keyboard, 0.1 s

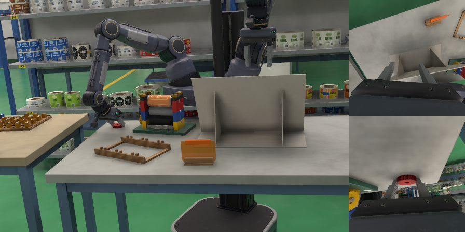R -308 547 1986, 32 71 63, -89 0 46, 49. L 274 242 1528, 0 100 0, -85 0 52, 66. Base. Camera 565, -2 26 97, 100 8 0

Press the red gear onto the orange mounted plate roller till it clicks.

R> x11
